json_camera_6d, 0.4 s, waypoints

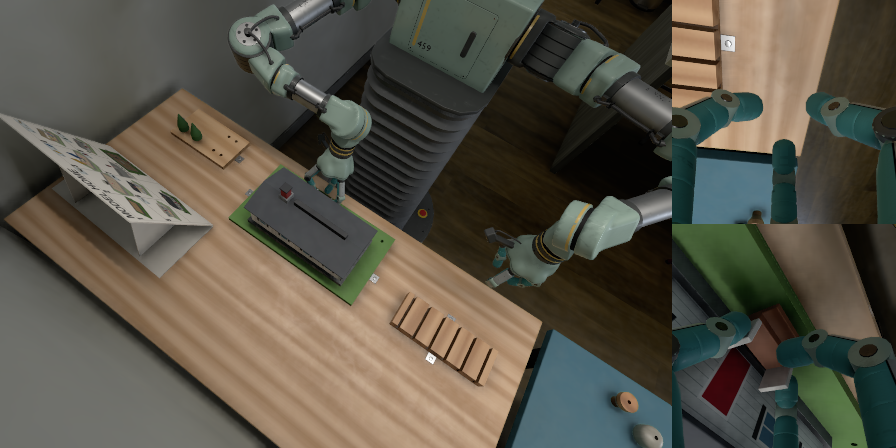R -27 -87 954, -25 61 75, 97 19 17, 32, tips 0 -33 145, 3 2 135, -30 20 145. L 361 111 753, -12 43 89, -6 -90 43, 35, tips 0 26 146, 22 -13 146, -22 -13 146. Base. Camera 859, 11 -44 -89
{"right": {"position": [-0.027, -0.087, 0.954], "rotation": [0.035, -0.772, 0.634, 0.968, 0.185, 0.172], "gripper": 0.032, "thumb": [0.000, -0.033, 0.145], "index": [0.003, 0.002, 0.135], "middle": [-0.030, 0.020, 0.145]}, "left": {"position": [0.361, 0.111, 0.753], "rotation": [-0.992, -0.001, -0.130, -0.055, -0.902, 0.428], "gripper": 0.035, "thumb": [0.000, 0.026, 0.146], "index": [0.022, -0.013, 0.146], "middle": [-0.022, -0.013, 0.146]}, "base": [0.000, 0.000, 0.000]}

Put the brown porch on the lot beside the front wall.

{"right": {"position": [-0.028, -0.083, 0.961], "rotation": [0.036, -0.780, 0.624, 0.968, 0.181, 0.171], "gripper": 0.015, "thumb": [0.000, -0.007, 0.134], "index": [0.002, 0.001, 0.134], "middle": [0.001, -0.004, 0.129]}, "left": {"position": [0.360, 0.112, 0.753], "rotation": [-0.992, 0.000, -0.129, -0.055, -0.902, 0.428], "gripper": 0.036, "thumb": [0.000, 0.026, 0.146], "index": [0.022, -0.013, 0.146], "middle": [-0.022, -0.013, 0.146]}, "base": [0.000, 0.000, 0.000]}
